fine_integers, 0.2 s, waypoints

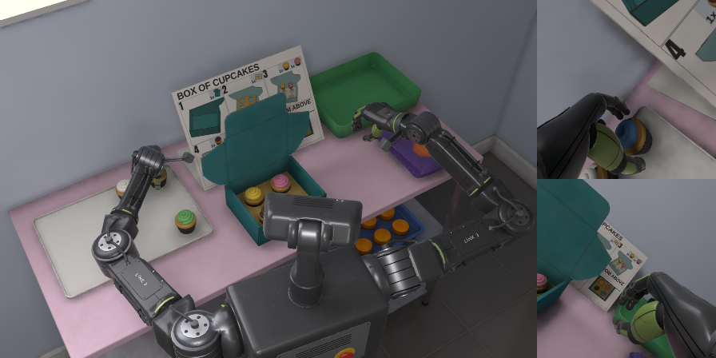R 504 -385 207, 40 13 -91, 87 27 42, 22, tips 15 28 125, 24 65 125, 6 65 126, -10 40 66, -21 39 59. L 723 151 42, 14 4 -99, -98 17 -13, 73, tips 15 -2 125, 24 -90 126, 6 -90 126, -10 -40 66, -21 -39 60. Base. Camera -599 313 1422, 63 -24 -74, -37 -93 -1
50353,-38529,20740,16874,22832,5098,2184,1506,2817,12454,2370,6493,12539,604,6508,12556,-998,3974,6595,-2130,3922,5914,72310,15062,4218,-19378,22998,-926,7287,1521,-250,12461,2383,-9033,12553,643,-9039,12552,-961,-4030,6611,-2146,-3866,5986,0,0,0

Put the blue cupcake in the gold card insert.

50371,-38529,20737,16872,22831,5094,2233,1507,2823,12454,2368,6538,12461,602,6506,12559,-1004,3983,6594,-2105,3920,5896,72322,15068,4249,-19375,22992,-912,7153,1516,-501,12461,2381,-8794,12552,640,-8750,12553,-964,-4039,6551,-2128,-3861,5989,5,0,1
